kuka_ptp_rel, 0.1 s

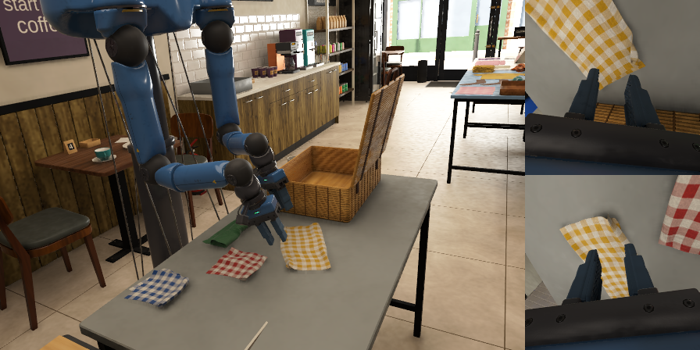R joints 3 -2 104 14 -84 -107, 497 -181 894, 32 23 -92, -91 -21 -37, 31. L joints -39 -2 106 -16 -89 106, 424 11 897, 36 5 -93, -87 38 -32, 34. Torso joints 767. Base. Camera 996 -1052 1451, -49 80 -34, 87 49 -7

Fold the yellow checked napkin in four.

R: PTP_REL {A1 -0.12, A2 0.00, A3 0.35, A4 -0.29, A5 -0.71, A6 1.05}
R: GRIP(33.8)
L: PTP_REL {A1 0.50, A2 0.46, A3 -0.17, A4 1.03, A5 -0.41, A6 -4.28}
L: GRIP(36.9)
